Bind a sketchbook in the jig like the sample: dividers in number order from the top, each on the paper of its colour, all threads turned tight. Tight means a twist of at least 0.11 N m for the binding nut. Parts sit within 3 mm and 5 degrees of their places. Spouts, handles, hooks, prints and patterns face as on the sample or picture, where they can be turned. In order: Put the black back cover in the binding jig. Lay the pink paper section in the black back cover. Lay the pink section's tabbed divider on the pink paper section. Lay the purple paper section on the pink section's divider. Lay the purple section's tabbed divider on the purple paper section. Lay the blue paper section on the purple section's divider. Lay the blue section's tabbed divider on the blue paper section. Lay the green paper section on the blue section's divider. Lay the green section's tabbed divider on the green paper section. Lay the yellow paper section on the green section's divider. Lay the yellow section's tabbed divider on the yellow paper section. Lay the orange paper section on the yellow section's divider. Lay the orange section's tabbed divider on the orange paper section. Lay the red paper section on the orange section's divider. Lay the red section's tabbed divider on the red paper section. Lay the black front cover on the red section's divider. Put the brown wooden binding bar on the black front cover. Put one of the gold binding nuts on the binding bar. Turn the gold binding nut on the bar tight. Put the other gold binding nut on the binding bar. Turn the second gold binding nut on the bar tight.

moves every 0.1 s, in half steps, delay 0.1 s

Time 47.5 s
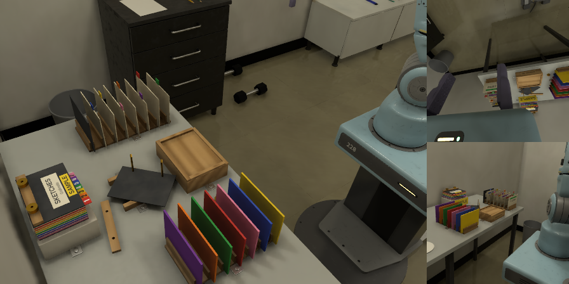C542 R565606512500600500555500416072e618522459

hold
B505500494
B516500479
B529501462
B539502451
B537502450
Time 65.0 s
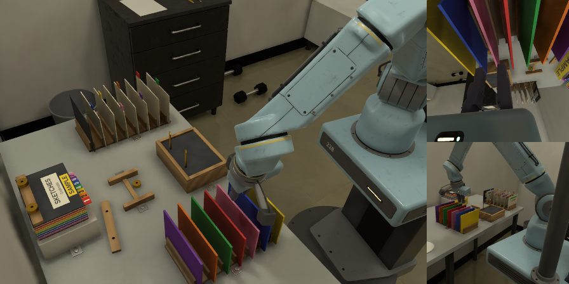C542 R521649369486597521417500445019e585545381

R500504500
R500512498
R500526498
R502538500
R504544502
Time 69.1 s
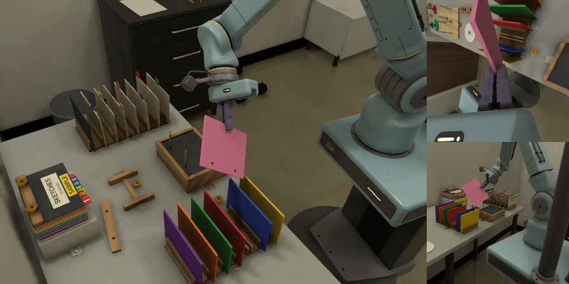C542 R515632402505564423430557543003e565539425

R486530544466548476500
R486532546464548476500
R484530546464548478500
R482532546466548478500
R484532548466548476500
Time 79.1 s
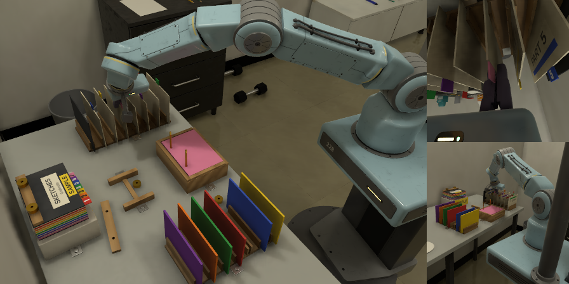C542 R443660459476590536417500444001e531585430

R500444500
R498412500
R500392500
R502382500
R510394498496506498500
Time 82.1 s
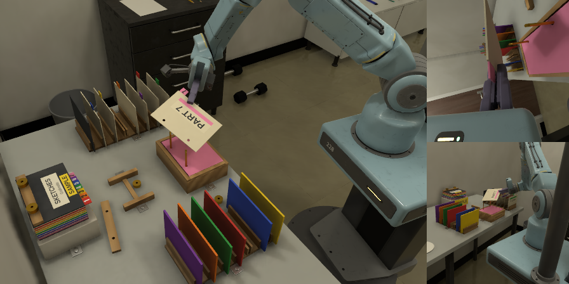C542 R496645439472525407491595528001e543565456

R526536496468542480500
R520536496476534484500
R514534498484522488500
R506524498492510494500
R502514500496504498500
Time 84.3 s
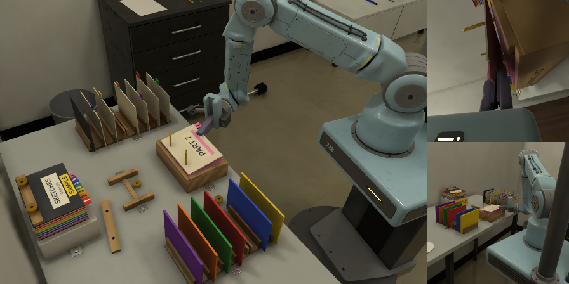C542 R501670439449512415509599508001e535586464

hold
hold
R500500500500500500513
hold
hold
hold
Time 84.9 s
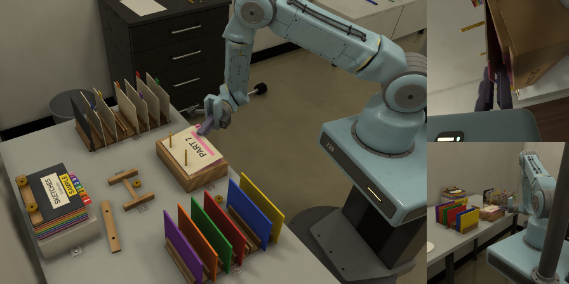C542 R501670439449512415509599508018e535586464

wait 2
R502500502
R508500506
R520498512
R530494520
R530486520502498500500
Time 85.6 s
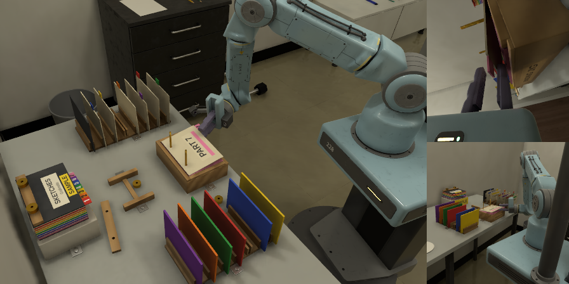C542 R504670441449512415509599508019e536585467

R524476512506492502500
R514472490514482502500
R504474464524472502500
R498480442532460504500
R496482432536452506500
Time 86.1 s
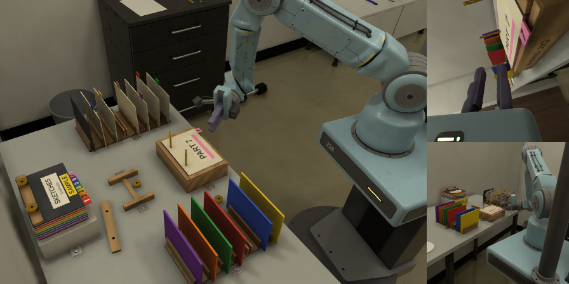C542 R509664438463523410505597523019e538574457

R496484430536450506500
R496484428534448506500
R494486428532444506500
R494486428532442508500
R494486426530440508500
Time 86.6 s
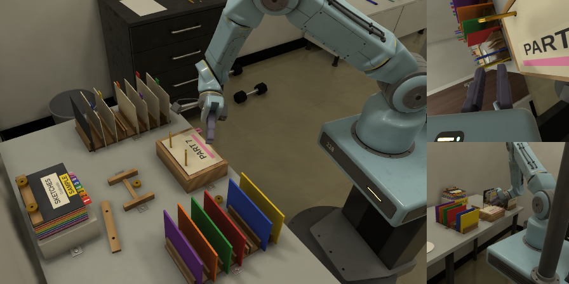C542 R507659418507552415479584550019e541565432

R494486428526440510500
R492486428524438512500
R492486428522438514500
R490486428520438516500
R490486428518438518500
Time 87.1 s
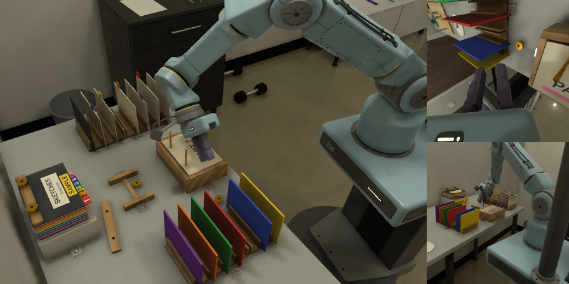C542 R505655397541573446441567545019e544565412

R488486430516438522500
R486486434514442524500
R486486434512444524500
R486488434512444526500
R484488436512446530500
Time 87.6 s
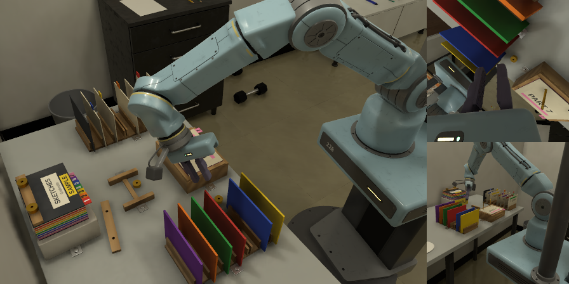C542 R502651378544588483412546510019e550566396

R480488436512446534500
R480486434514448536500
R480486434514450538500
R480486434514450540500
R478488438516454538500
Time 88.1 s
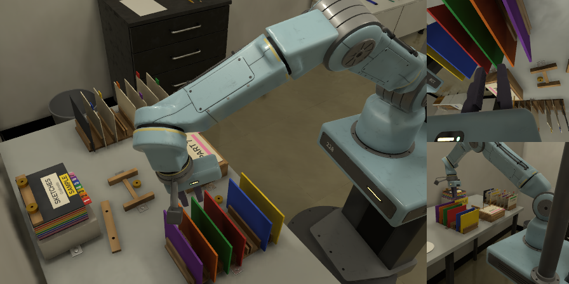C542 R497648360513599511407516467019e561565380

R482500446514462534500
R488524462508474524500
R494546482504486514500
R498560496502496506500
R504554502
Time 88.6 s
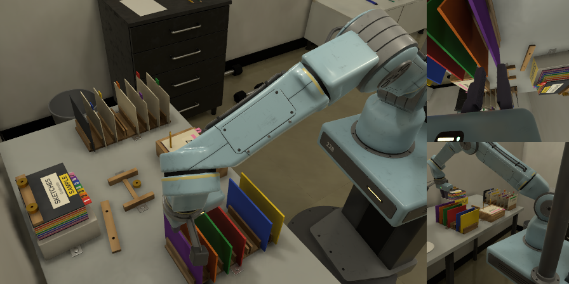C542 R493653349486597520417499444019e566570371

R508538506
R508518504500500500500
R506508502
R502504502
hold
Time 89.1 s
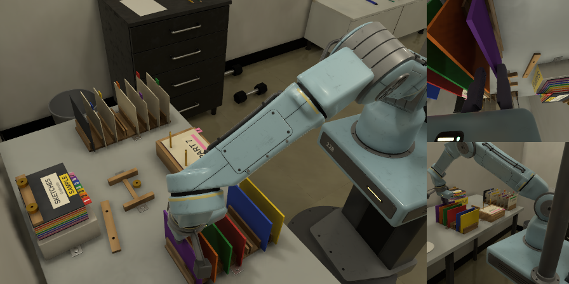C542 R495661350486597520417499444019e566571370

hold
hold
R500500500500500500481
hold
hold
hold
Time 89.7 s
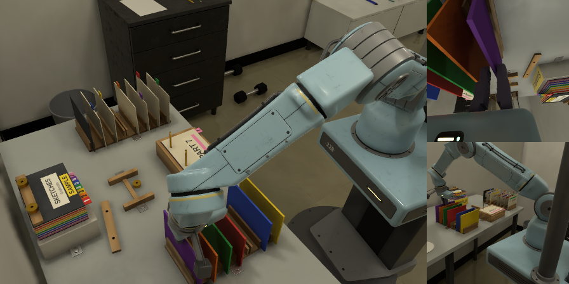C542 R495661351486597520417499444003e566571370

hold
hold
R500498500
R500482500
R500458500
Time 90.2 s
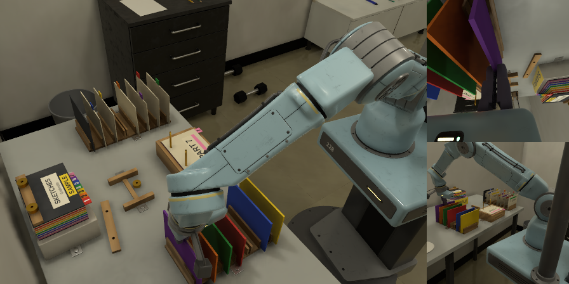C542 R495660351486597520417500444003e566570370

R500424498
R500396500
R502386504498502498500
R502396510494508496500
R506426522486520492500
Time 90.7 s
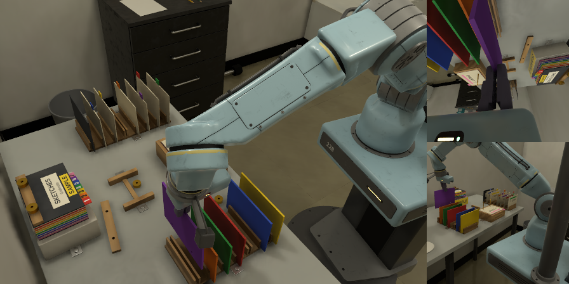C542 R495633352488598518415499447003e571559377

R510454536478532484500
R512478548470540480500
R514492554466546478500
R514496556464548476500
R512496554464548474500
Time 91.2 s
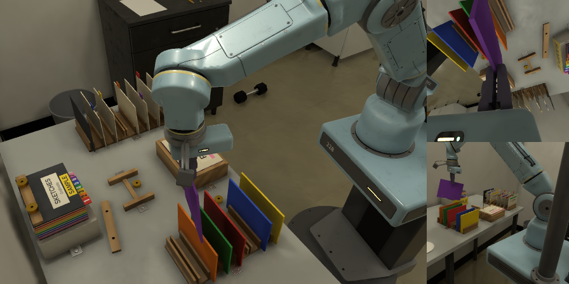C542 R499627364508599491402506482003e568549392

R512498556464548476500
R512500556464548476500
R512502554464548476500
R508506556464550476500
R508510556464548476500
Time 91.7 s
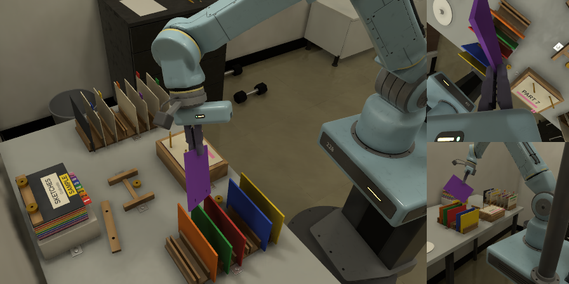C542 R502627379516586452407529521003e564544409

R508516556464548476500
R508520556464548476500
R508522556466548476500
R506526558464548476500
R504528558464548476500
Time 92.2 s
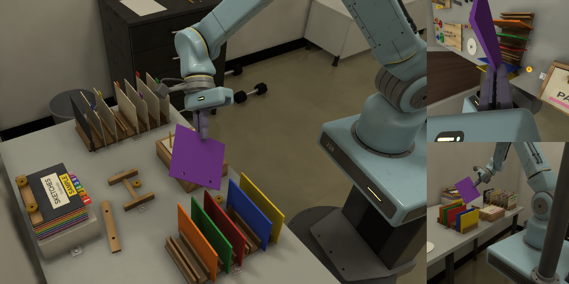C542 R503632395503561421433560543003e559545424

R504530560464550476500
R504530558466548478500
R504532560466548476500
R502532562464548476500
R502532564464548476500
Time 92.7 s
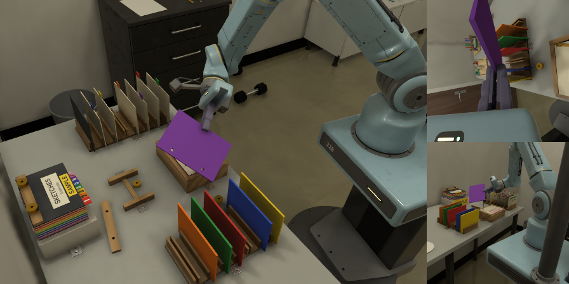C542 R504641412473534410471586541003e551552439

R502534564464548478500
R504534564464550478500
R504534564466548476500
R502532556470540480500
R500532544476532484500
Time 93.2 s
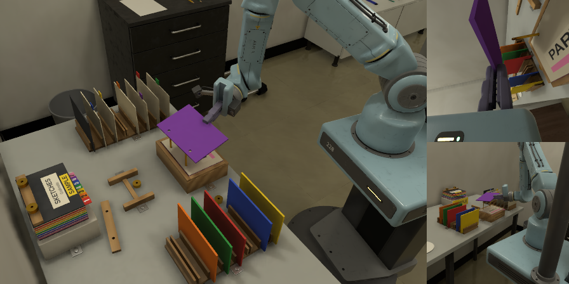C542 R505650430440514421504599515003e544564455

R500526528486520490500
R502518510494508496500
R500510502
R500504500
hold
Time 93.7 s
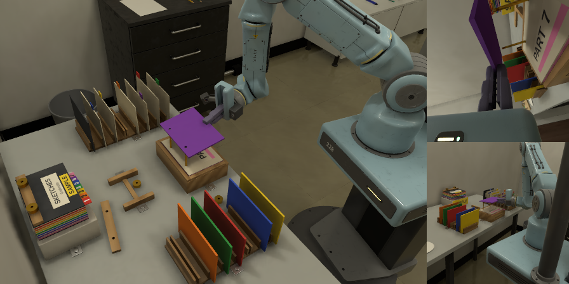C542 R505655434433512426510599508003e541569458

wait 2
R500502498
R500506498500502502500
R498510500
R498512502
R500518500
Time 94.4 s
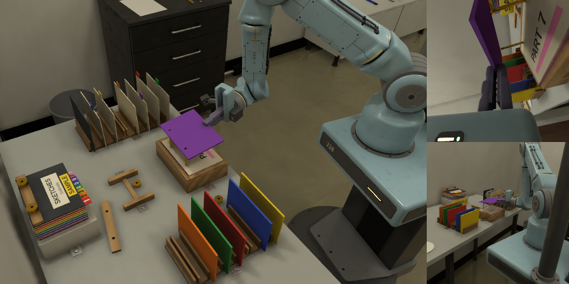C542 R504657433433512427509599508003e540571459

R502526500
R500536500
R498540500
R498540500
R500536500
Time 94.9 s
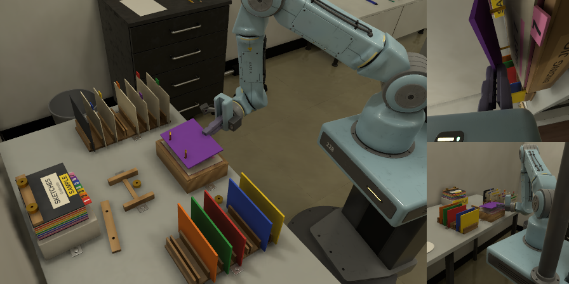C542 R504667433433512427509599508003e536580462

R500524500
R500512500
hold
hold
hold
R502500500502500500513
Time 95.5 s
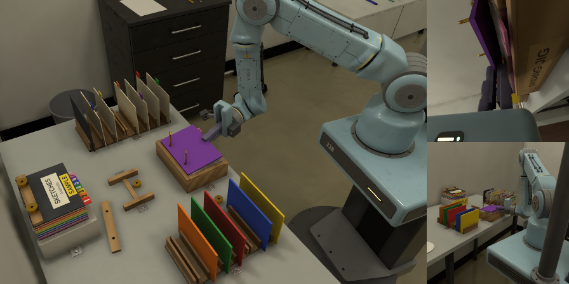C542 R504670433433512427509599508003e535583462

hold
R500500500
hold
R502500502
R510500506
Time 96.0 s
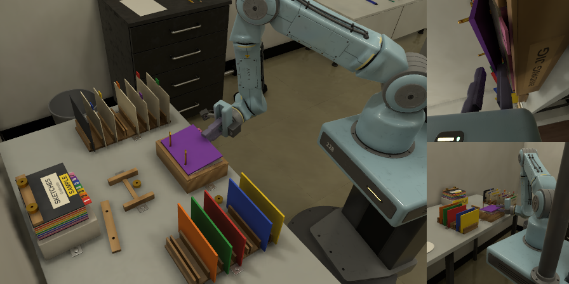C542 R505670434433512427509599509019e535583462

R520498512
R528494520
R528484524500496502500
R520470522504492504500
R502462520514482508500
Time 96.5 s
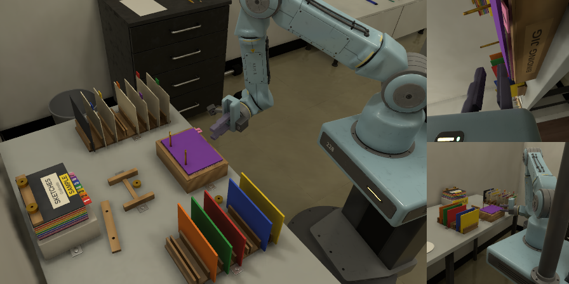C542 R511666439434512426507599510019e539579468

R482462516522468514500
R468464516528460520500
R464468516532456522500
R462472518536452522500
R462478518536452522500
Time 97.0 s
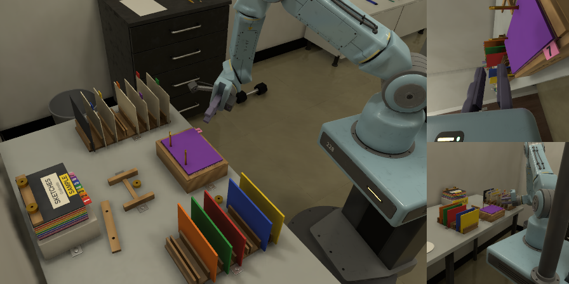C542 R503657443463527411481592535019e543569463

R462482520534452522500
R462488520534452524500
R460490520536454524500
R460490522536454524500
R460490524534454522500
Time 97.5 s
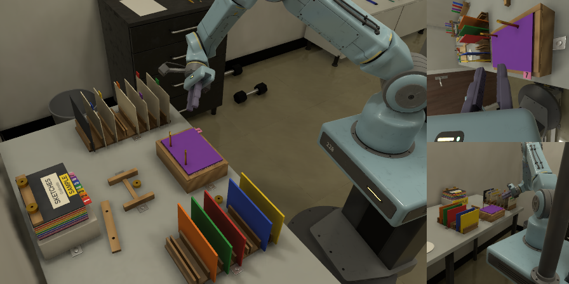C542 R493653449494552415444569546019e542568459

R460492524534452522500
R460490522536452522500
R460490524534454522500
R458490524534454524500
R456490524534454524500
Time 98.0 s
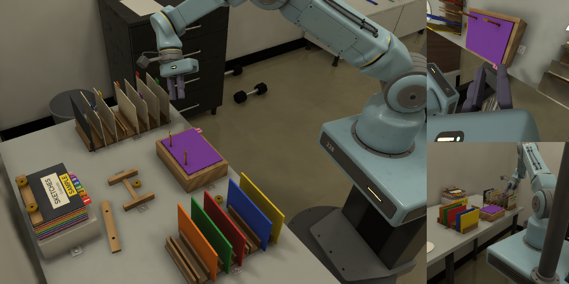C542 R481650455514579440413539531019e539572455

R456490526536454522500
R456490528536452522500
R456488528536452524500
R454488526534454524500
R452488526534454522500
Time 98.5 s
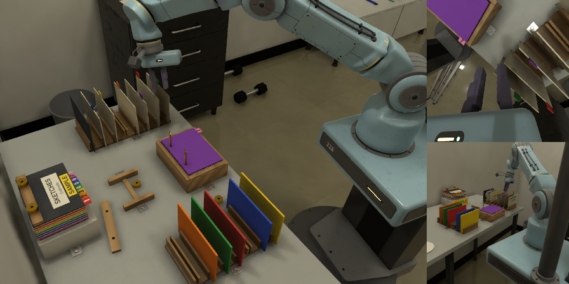C542 R469647463513596476401513497019e536575449

R452488528536452522500
R452486528536452524500
R452484526536454524500
R454490524534458522500
R460502520528464520500
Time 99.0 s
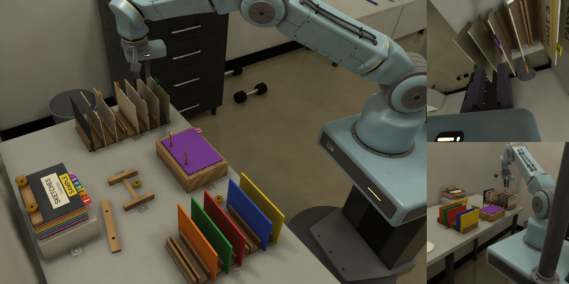C542 R456643470495599512410501456019e535575442

R472524516520474514500
R486552508510486508500
R496568504504494504500
R504566504
R510552504
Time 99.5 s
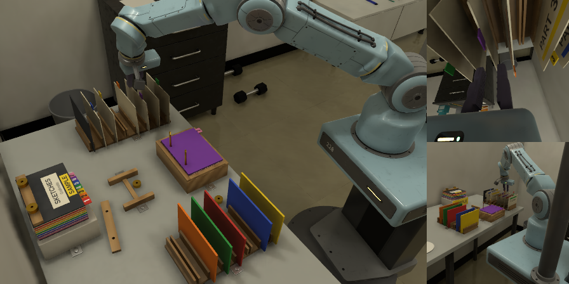C542 R452656473485597521417500444019e533580441

R510532506
R510516506
R506508502
R502502500
hold
